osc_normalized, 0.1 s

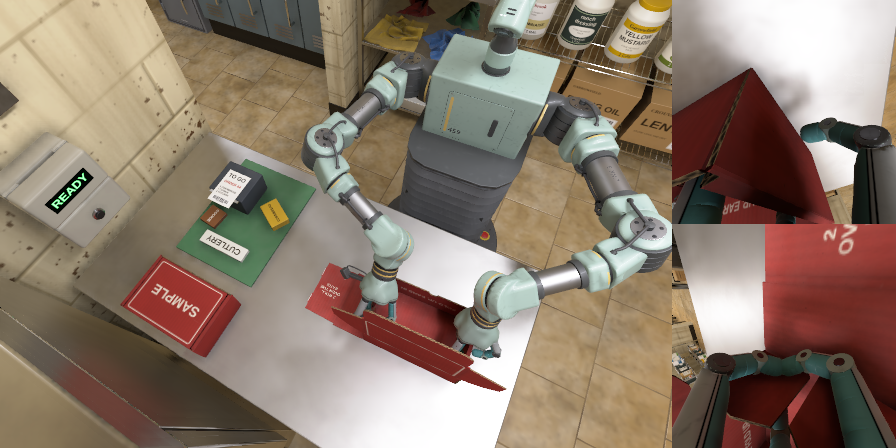R 665 -40 16, 59 4 -81, -73 45 -51, 1, tips 0 -8 130, 5 1 131, -13 0 133. L 628 185 29, 28 1 -96, -4 100 -1, 19, tips 0 28 133, 8 -4 131, -15 -5 132. Base. Camera 892 57 985, -40 -27 -88, -46 88 -7

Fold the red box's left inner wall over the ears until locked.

[0.000, 0.000, 0.000, 0.000, 0.000, 0.000, 0.84, 0.000, 0.000, 0.000, 0.000, 0.000, 0.000, 0.000, 0.000, 0.000, -0.003, -0.003, 0.027, -0.004, 0.013, -0.001, 0.38, 0.000, -0.018, -0.001, 0.000, 0.000, 0.000, -0.004, -0.010, 0.001, 0.000, 0.000, 0.000]
